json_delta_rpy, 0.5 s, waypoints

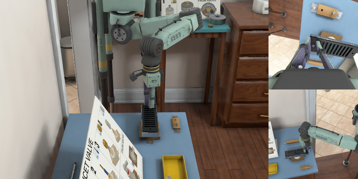R 689 141 910, 0 0 -100, 96 28 0, 16. Base. Camera 1890 156 1674, -86 -6 -51, -6 100 -1

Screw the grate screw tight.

{"arm": {"position": {"x": 2.4, "y": -0.4, "z": 0.0}, "rotation": {"roll": 0.1, "pitch": 0.0, "yaw": -16.2}, "grip": 0.00}, "base": {"forward": -0.1, "left": -0.1, "turn_left": 0.0}}
